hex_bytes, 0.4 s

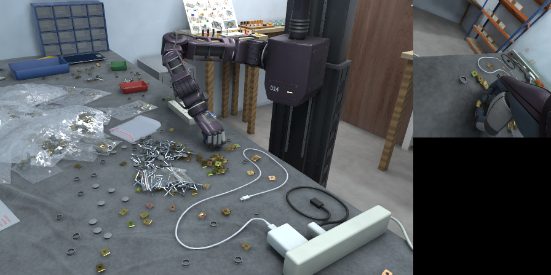R 25 515 943, 0 100 0, 77 0 -64, 4, tips 14 26 91, 15 49 92, 6 37 62, -8 34 55, -18 33 50. Base. Camera 512, 0 45 89, 100 -1 0

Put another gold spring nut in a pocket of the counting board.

8037FF80D800800800FFF80C8487E48107DD7E18008007D88008007D98028007DF800800800
